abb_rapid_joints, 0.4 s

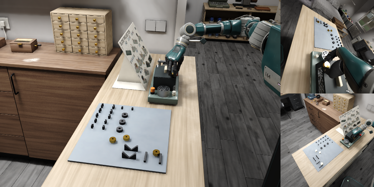R joints 110 113 -115 113 108 -60 -50, 343 -408 133, 2 1 -100, 71 70 2, 16, tips 12 33 123, 25 60 125, 6 67 126, -10 42 56, -22 42 51. Torso joints 773. Base. Camera 673 780 695, -11 -87 -49, -99 12 2
MoveAbsJ [110.3,112.6,-115.3,113.3,108.4,-60.1,-50.2], vmax, fine, tool0;
g_MoveTo 15.6;
Set_thumb [12.1,33.1,123.2];
Set_index [24.8,60.4,125.4];
Set_middle [6.4,66.9,125.9];
Set_ring [-10.1,41.9,56.1];
Set_little [-21.9,41.7,50.9];
Set_torso [773.1];
Set_base [0.0,0.0,0.0];

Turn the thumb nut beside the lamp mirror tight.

MoveAbsJ [105.1,118.5,-112.1,123.9,85.1,-49.2,-9.3], vmax, fine, tool0;
g_MoveTo 0.0;
Set_thumb [19.6,57.0,113.8];
Set_index [21.4,47.1,120.3];
Set_middle [5.0,48.0,117.7];
Set_ring [-9.8,43.7,55.3];
Set_little [-21.5,41.7,50.9];
Set_torso [772.2];
